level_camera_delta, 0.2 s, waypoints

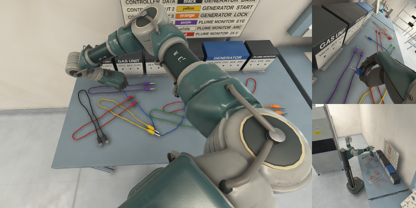R -173 571 427, 5 99 14, 100 -5 5, 2, tips 14 38 123, 24 60 126, 6 51 123, -10 42 56, -22 41 51. Base. Head -37 60. Camera 1440, 0 87 49, 100 0 0

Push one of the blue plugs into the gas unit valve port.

R500500500500500500498t506514495i498487495m500501501r499501499l500500500 B500500500 E500500
